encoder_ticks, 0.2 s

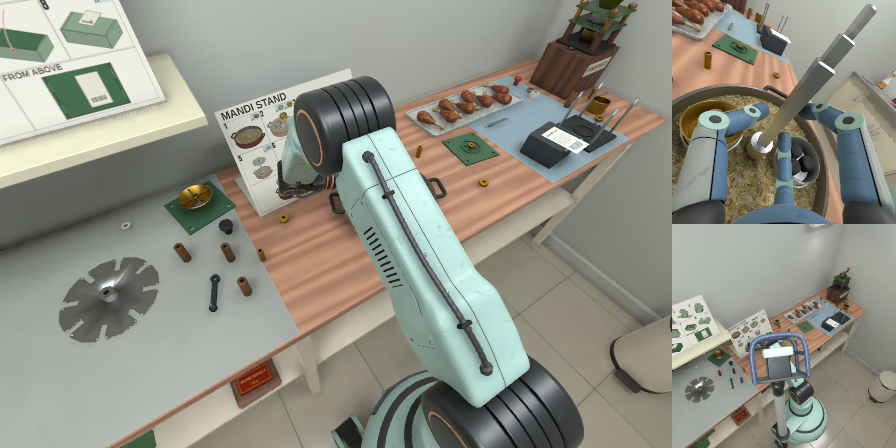R joints 3 50 89 110 -87 58, 459 -258 119, -30 -93 -22, -95 31 -1, 38, tips 0 -28 146, 23 14 146, -23 14 146. Torso joints 286. Base. Head -32 52. Camera 36 170 670, 52 -33 -79, -53 -85 0
2077,2619,3063,3299,1053,2711,38,0,-28,146,23,14,146,-23,14,146,286,0,0,2048,1684,2639

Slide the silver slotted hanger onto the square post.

2074,2620,3061,3301,1051,2711,41,0,-30,146,26,15,146,-26,15,146,286,0,0,2048,1685,2639
